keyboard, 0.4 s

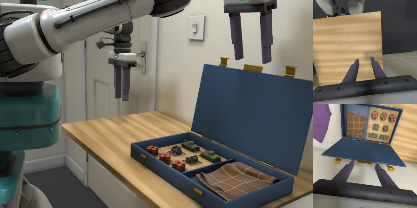R 256 64 852, 21 97 14, -56 0 83, 80. L -123 257 1188, 0 100 -1, -59 0 81, 44. Base. Camera 364, 1 23 97, 100 -3 0

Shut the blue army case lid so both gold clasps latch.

R> f4
